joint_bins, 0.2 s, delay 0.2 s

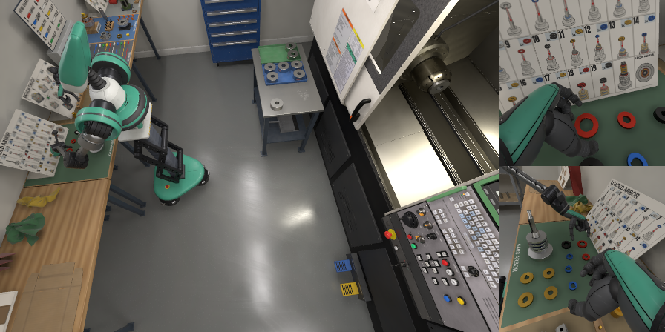R joints 54 49 -51 57 112 -85 -48, 486 -301 196, -41 29 -86, 58 81 0, 28, tips 15 17 124, 15 77 125, 6 44 74, -10 40 66, -21 39 59. L joints 52 19 -78 61 35 -29 75, 595 -3 57, 5 -49 -87, -100 -9 0, 46, tips 15 -5 125, 15 -88 126, 6 -44 74, -10 -41 66, -21 -39 60. Torso joints 429. Base. Camera -684 943 1361, -4 -43 -90, -99 13 -2

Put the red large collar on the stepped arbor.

128 128 128 128 128 128 128 75 128 128 128 128 128 128 128 128 128 128 128 128 128 128 128 128 116 125 104 140 139 116 108 128 129 128 128 127 128 128 128 128 128 128 128 128 128 128 128 128 128 128
